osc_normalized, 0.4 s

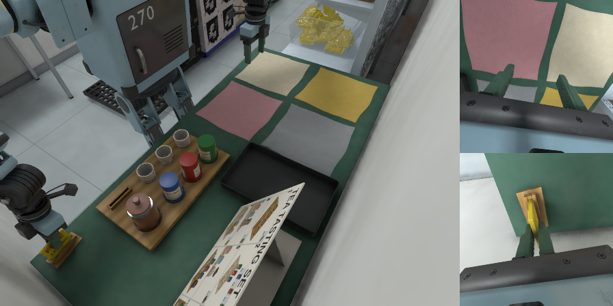R 240 -613 59, 5 -25 -97, 98 18 0, 9. L 304 218 186, 1 1 -100, 1 100 1, 74. Base. Camera 777 -524 729, -40 48 -78, 80 60 -4

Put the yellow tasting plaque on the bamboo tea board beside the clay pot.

[0.000, 0.000, 0.000, 0.000, 0.000, 0.000, 0.95, 0.000, 0.000, 0.000, 0.000, 0.000, 0.000, -0.35, 0.000, 0.000, 0.000]
